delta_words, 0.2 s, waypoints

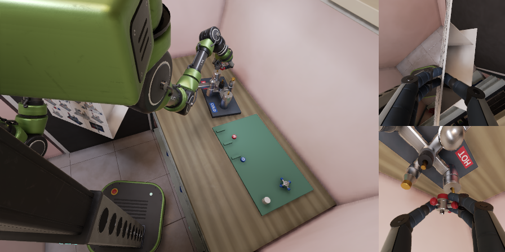R 240 636 847, 21 89 40, -91 3 41, 19, tips 0 -17 144, 12 20 145, -12 18 145. L -517 599 605, -29 96 -2, 37 13 92, 0, tips 0 7 144, 12 -6 146, -12 -7 146. Base. Camera 1671, 7 82 56, 100 -8 0

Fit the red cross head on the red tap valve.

R left 17 down 8 away 28 tipaway 1 cw 3 tipright 1 close 15t500515495i500488496m500489495 L left 1 up 1 tipaway 0t500475485i500522487m500523487 B500500500
